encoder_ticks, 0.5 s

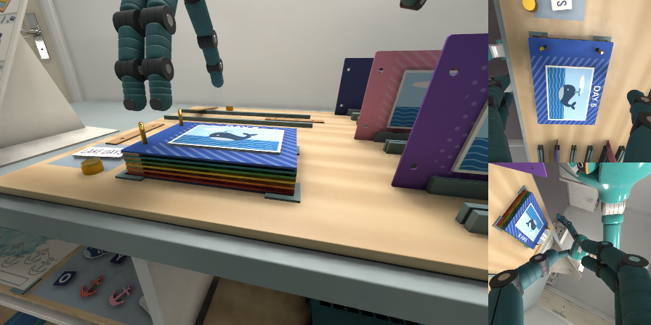R joints 116 65 -80 77 -10 90 68, 478 -78 1005, -59 74 -32, -45 2 89, 28, tips 0 -23 145, 12 22 147, -12 22 147. L joints 140 74 -96 130 -73 73 82, 400 132 881, 3 -5 -100, 100 1 3, 126, tips 0 81 143, 12 -79 144, -12 -79 144. Torso joints 343. Base. Head 13 25. Camera 179 21 896, 88 21 -42, 23 -97 0
3371,2785,1139,2921,1932,3076,2826,28,0,-23,145,12,22,147,-12,22,147,3638,2884,955,3525,1218,2883,2980,126,0,81,143,12,-79,144,-12,-79,144,343,0,0,2048,2199,2331

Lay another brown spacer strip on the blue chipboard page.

3370,2815,1144,2953,1914,3064,2806,28,0,-24,145,12,22,147,-12,22,147,3636,2857,953,3482,1222,2885,2963,120,0,66,146,12,-68,147,-12,-67,147,343,0,0,2048,2199,2331
